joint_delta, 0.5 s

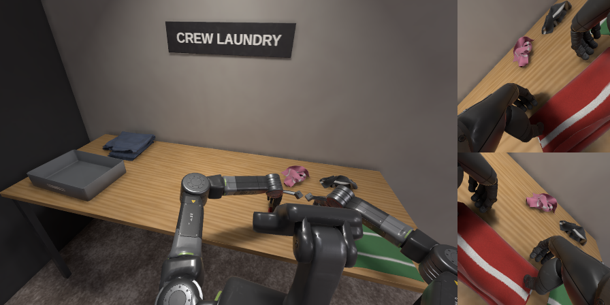R joints 101 32 -88 85 -116 67 -131, 651 -116 27, -3 -1 -100, 99 17 -4, 37, tips 15 21 124, 21 73 125, 4 73 125, -12 74 122, -28 75 109. L joints 111 24 -104 83 69 -62 61, 647 70 27, -4 1 -100, -99 11 4, 37, tips 15 -21 124, 21 -73 125, 4 -73 125, -12 -74 122, -27 -75 110. Torso joints 156. Base. Camera -109 71 733, 83 26 -50, 31 -95 2

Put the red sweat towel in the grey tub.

R486499494498487487506501t500500501i500500500m500500500r500500500l500501500 L486499496498485510507501t500500500i500500500m500500500r500500500l500500500 B500500500
